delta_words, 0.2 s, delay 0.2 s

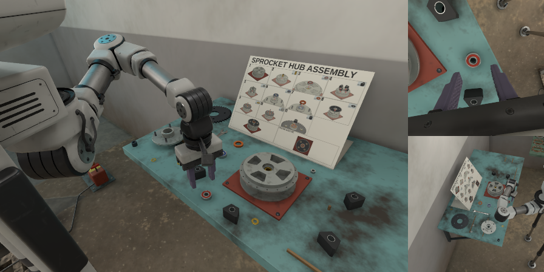R -42 431 442, -1 100 0, -88 -1 -47, 47. Base. Camera 500, -5 55 83, 100 9 0

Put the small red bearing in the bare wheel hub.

R right 3 down 18 near 1 tipright 1 B500500500
